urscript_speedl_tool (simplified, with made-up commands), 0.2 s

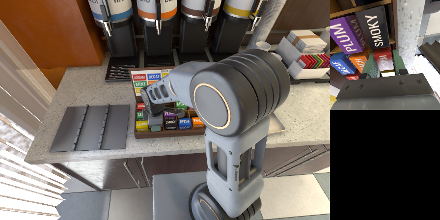R -39 578 360, -1 100 0, 7 0 -100, 38. Base. Head -4 53. Camera 645, 0 80 60, 100 0 0

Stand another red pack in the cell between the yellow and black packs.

speedl(in_tool([0.024, -0.003, -0.101, -0.01, 0.01, 0.00]), a=5)
rq_move(138)
set_base([0.000, 0.000, 0.00])
set_head([0.00, 0.00])
